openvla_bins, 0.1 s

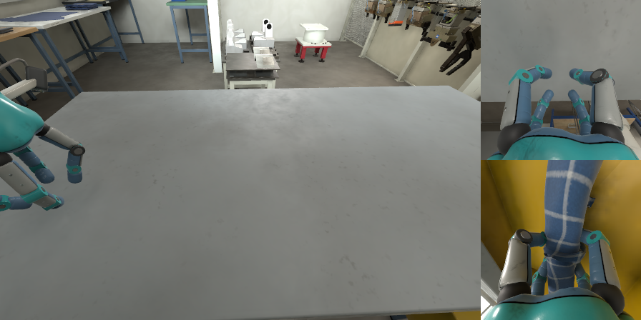R 493 310 205, 1 32 95, -70 68 -22, 21, tips 0 -21 120, 20 0 120, 0 13 117, -8 0 115. L -250 36 245, 0 71 70, 70 -50 51, 40, tips 0 27 123, 27 0 123, 0 -27 123, -26 0 123. Base. Head 6 45. Camera 1168, 0 -71 -71

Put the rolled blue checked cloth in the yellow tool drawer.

128 136 128 117 127 129 12 128 128 128 128 128 128 128 128 128 128 128 128 128 128 128 128 128 128 81 128 128 128 128 128 128 128 128 128 128 128 128 128 128 128 128 128
